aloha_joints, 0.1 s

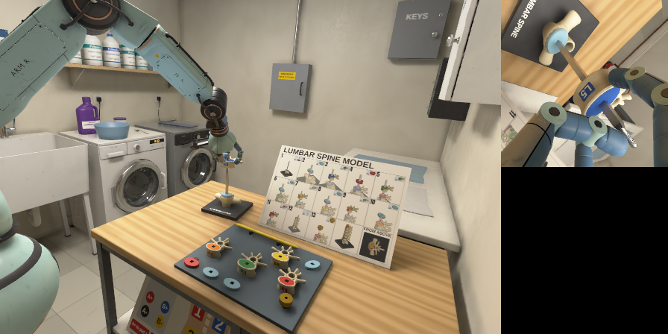R joints 32 32 95 46 32 -75, 582 -258 1039, 53 8 -85, 84 12 53, 50, tips 0 28 102, 32 16 148, -31 16 148. Torso joints 317. Base. Camera -236 -671 1314, 89 35 -30, 38 -92 6
[0.555, 0.557, 1.653, 0.800, 0.563, -1.315, 0.35, 0.000, 0.028, 0.102, 0.032, 0.016, 0.148, -0.031, 0.016, 0.148, 0.317, 0.000, 0.000, 0.000]

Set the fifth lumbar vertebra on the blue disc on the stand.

[0.552, 0.617, 1.675, 0.904, 0.506, -1.434, 0.25, 0.000, 0.028, 0.102, 0.016, 0.014, 0.144, -0.016, 0.014, 0.144, 0.317, 0.000, 0.000, 0.000]
